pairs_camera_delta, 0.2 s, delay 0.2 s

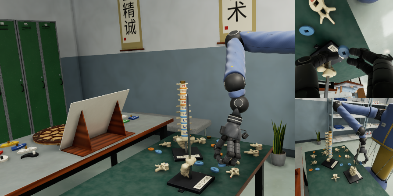R 317 278 1146, -30 95 -4, 23 3 -97, 24, tips 0 -25 159, 15 23 161, -15 19 159. Base. Camera 596, -7 -98 -18

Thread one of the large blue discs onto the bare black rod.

position x=-22 y=-101 z=-11 rotation rx=+0.0 ry=-4.4 rz=-2.4 grip=-15 thumb thumb_x=+0 thumb_y=+3 thumb_z=-1 index index_x=+0 index_y=-4 index_z=-2 middle middle_x=+0 middle_y=-1 middle_z=+0 | base forward=+0 left=+0 turn_left=+0.0
